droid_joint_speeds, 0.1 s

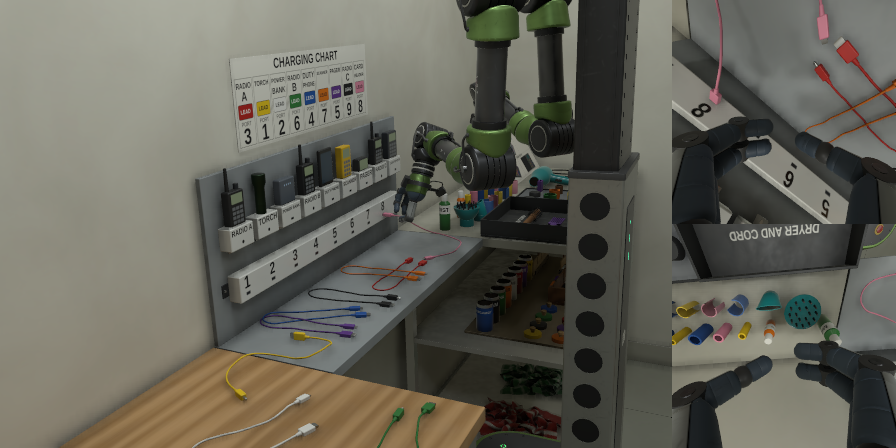R joints 41 -15 128 -22 -78 -128, 338 -468 218, 23 0 -97, 0 100 0, 21, tips 0 -20 130, 12 18 131, -12 18 131. L joints -48 -2 101 -23 -112 -7, 412 -21 131, 52 -13 -84, -44 81 -40, 21, tips 0 19 129, 12 -19 131, -12 -19 131. Torso joints 816. Base. Camera -357 1669 646, 48 -83 -27, -87 -48 -6

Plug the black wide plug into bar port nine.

[0.00, -0.01, 0.01, 0.00, 0.00, 0.00, 0.83, 0.000, 0.000, 0.000, 0.000, 0.000, 0.000, 0.000, 0.000, 0.000, 0.36, -0.29, 0.30, 0.71, 0.01, 1.08, 0.83, 0.000, 0.000, 0.000, 0.000, 0.000, 0.000, 0.000, 0.000, 0.000, 0.000, 0.000, 0.000, 0.00]
